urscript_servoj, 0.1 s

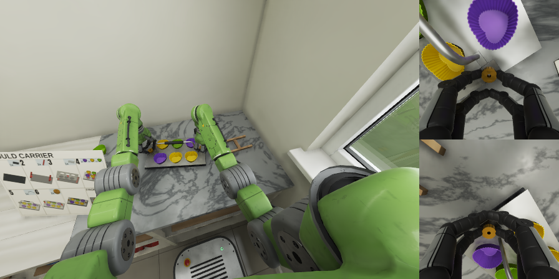R joints -8 9 62 38 127 138 4, 578 -132 42, 1 -1 -100, -65 76 -1, 0, tips 18 -8 142, 18 2 140, -18 17 146, -18 -18 146. L joints -3 40 32 29 44 -125 -3, 670 171 42, 0 0 -100, -64 77 0, 19, tips 18 17 146, 18 -18 147, -18 -5 142, -18 6 142. Torso joints 693. Base. Head -17 49. Camera 111 -22 677, 63 -19 -76, -29 -96 0
servoj([-0.1347, 0.1527, 1.0835, 0.6605, 2.2118, 2.4164, 0.0767]) # right
rq_move(255) # right
set_thumb([0.018, -0.008, 0.142]) # right
set_index([0.018, 0.002, 0.140]) # right
set_middle([-0.018, 0.017, 0.146]) # right
set_ring([-0.018, -0.018, 0.146]) # right
servoj([-0.0460, 0.7035, 0.5552, 0.5036, 0.7691, -2.1896, -0.0575]) # left
rq_move(216) # left
set_thumb([0.018, 0.017, 0.146]) # left
set_index([0.018, -0.018, 0.147]) # left
set_middle([-0.018, -0.005, 0.142]) # left
set_ring([-0.018, 0.006, 0.142]) # left
set_torso([0.693])
set_base([0.000, 0.000, 0.0000])
set_head([-0.2954, 0.8535])

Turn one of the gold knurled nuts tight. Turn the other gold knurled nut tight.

servoj([-0.1402, 0.1598, 1.0434, 0.7106, 2.1868, 2.4580, 0.3037]) # right
rq_move(235) # right
set_thumb([0.018, -0.019, 0.144]) # right
set_index([0.018, 0.017, 0.144]) # right
set_middle([-0.018, 0.015, 0.144]) # right
set_ring([-0.018, -0.015, 0.144]) # right
servoj([-0.0528, 0.7367, 0.4985, 0.5292, 0.7737, -2.1964, -0.2937]) # left
rq_move(215) # left
set_thumb([0.018, 0.018, 0.146]) # left
set_index([0.018, -0.019, 0.146]) # left
set_middle([-0.018, -0.006, 0.142]) # left
set_ring([-0.018, 0.007, 0.142]) # left
set_base([0.000, 0.000, 0.0001])
